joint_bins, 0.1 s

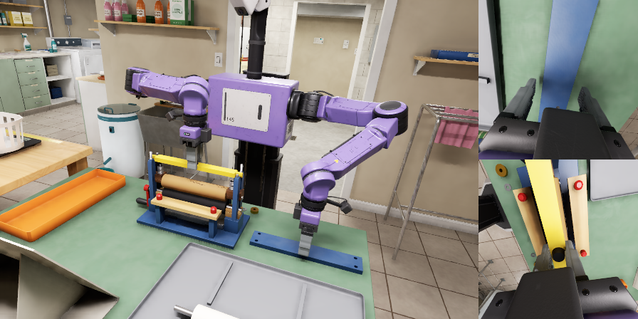R joints 103 21 88 91 -41 -113 13, 487 -19 213, 0 0 -100, 100 6 0, 25. L joints 110 66 51 106 -64 -81 -27, 476 340 40, 0 0 -100, -100 -6 0, 75. Torso joints 724. Base. Camera 1192 385 586, -86 -32 -40, -37 93 6

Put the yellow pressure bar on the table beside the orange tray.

134 127 129 125 136 123 130 43 137 125 131 131 139 117 137 118 128 128 128 128
